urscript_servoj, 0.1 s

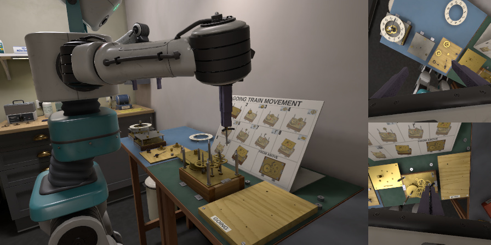R joints 86 61 -69 114 95 -107 69, 404 -286 215, 0 -1 -100, -28 -96 1, 3. L joints 118 57 -87 117 -63 106 -78, 353 239 317, 0 0 -100, 61 -79 0, 128. Torso joints 390. Base. Camera 1 -772 357, 46 86 -21, 87 -49 -7
servoj([1.4935, 1.0654, -1.2095, 1.9891, 1.6547, -1.8592, 1.2073]) # right
rq_move(248) # right
servoj([2.0658, 0.9891, -1.5156, 2.0439, -1.1053, 1.8533, -1.3605]) # left
rq_move(0) # left
set_torso([0.390])
set_base([0.000, 0.000, 0.0000])

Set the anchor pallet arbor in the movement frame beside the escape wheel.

servoj([1.4826, 0.9529, -1.2195, 1.9939, 1.6450, -1.8415, 1.3655]) # right
rq_move(254) # right
